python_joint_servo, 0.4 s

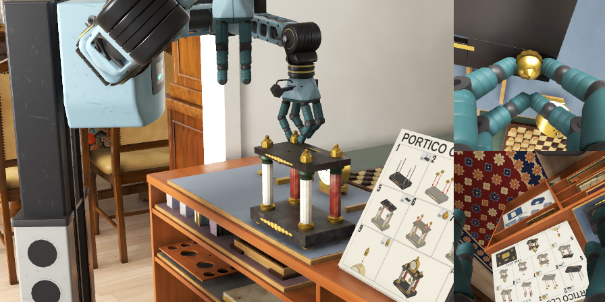R joints 128 73 -85 137 129 -109 -19, 269 -231 424, 0 0 -100, 0 100 0, 112, tips 19 -66 131, 19 66 131, -19 66 131, -19 -66 131. L joints 90 60 -96 119 -93 84 -169, 415 214 207, 0 0 -100, -67 74 0, 18, tips 18 17 130, 19 -17 131, -19 -5 127, -19 6 127. Torso joints 754. Base. Camera 276 -1463 603, -2 97 -25, 100 1 -2
right.servo_j([2.237, 1.276, -1.483, 2.384, 2.259, -1.899, -0.335])
right.gripper.move(0.112)
right.move_thumb(0.019, -0.066, 0.131)
right.move_index(0.019, 0.066, 0.131)
right.move_middle(-0.019, 0.066, 0.131)
right.move_ring(-0.019, -0.066, 0.131)
left.servo_j([1.574, 1.044, -1.683, 2.073, -1.626, 1.475, -2.946])
left.gripper.move(0.018)
left.move_thumb(0.018, 0.017, 0.130)
left.move_index(0.019, -0.017, 0.131)
left.move_middle(-0.019, -0.005, 0.127)
left.move_ring(-0.019, 0.006, 0.127)
torso.move(0.754)
base.move(0.000, 0.000, 0.000)

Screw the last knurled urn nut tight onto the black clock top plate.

left.servo_j([1.566, 1.059, -1.676, 2.086, -1.629, 1.479, -2.701])
left.gripper.move(0.025)
left.move_thumb(0.019, 0.021, 0.131)
left.move_index(0.019, -0.022, 0.131)
left.move_middle(-0.019, -0.010, 0.127)
left.move_ring(-0.019, 0.011, 0.127)
